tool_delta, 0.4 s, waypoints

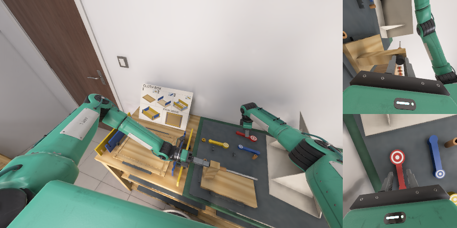R 541 660 501, 29 94 -17, -50 -1 -87, 38. L 163 545 232, 94 2 -33, -8 -95 -30, 22. Base. Camera 719, 0 69 73, 100 0 0

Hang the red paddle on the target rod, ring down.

R499499526501500501500 L500500500500500500478 B500500500
